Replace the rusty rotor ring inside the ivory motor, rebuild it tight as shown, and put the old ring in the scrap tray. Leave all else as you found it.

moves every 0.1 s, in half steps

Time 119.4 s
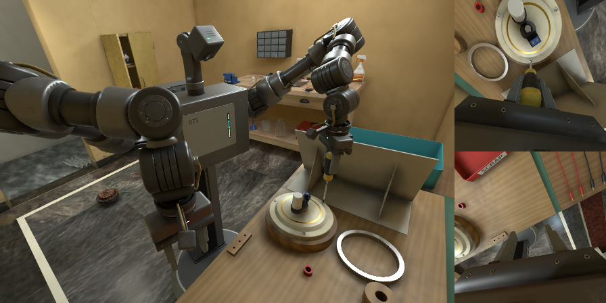C528 R477597326500600500417500444056e417514336 L579601402501600500495500600029e600511457

L502506502500452502500e502502502
L503506503500404502500
L502506502500376500500
L502506502500372500500
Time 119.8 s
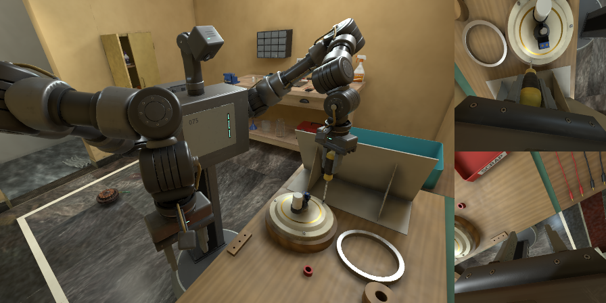C528 R477597326500600500417500444056e417514336 L579601402500600500448500585029e600512458

L499506504500372500500e508512502
L499506504498372500500
L499506504498372500500
L500506502500370500500e508510500
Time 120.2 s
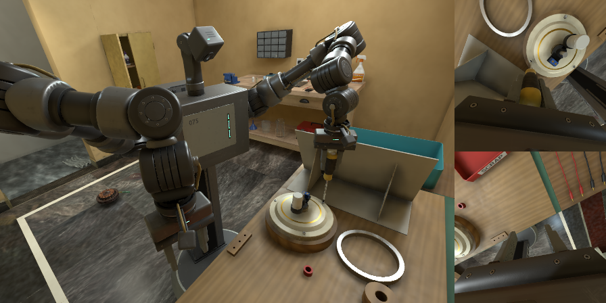C528 R477597326500600500417500444056e417514336 L579601403501600500401501516029e602514458

L500506500500372502500
L500506500500372500500
L498506500500372500500e507510497
L498506500498372500500
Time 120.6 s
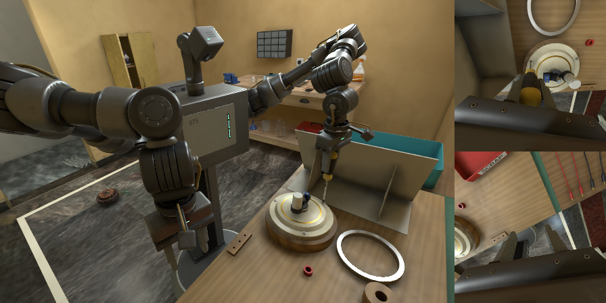C528 R477597326500600500417500444056e417514336 L579601403500600500423500436029e603515458

L498506500498372500500
L500506500500372500500e507510497
L500506498500372500500e503504497
L500506498500370500500e492490498
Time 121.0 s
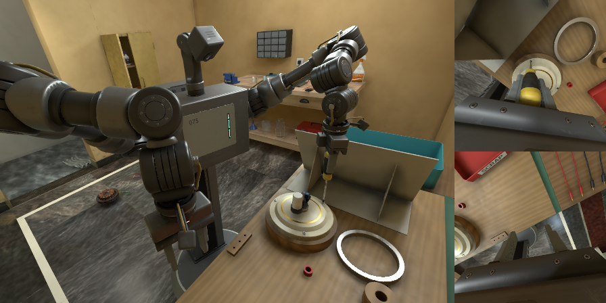C528 R477597326500600500417500444056e417514336 L578601403500600500498500400029e604516457

L500506498500372500500
L500506498500372500500e497498495
L500506498500372500500
L503506497500370500500
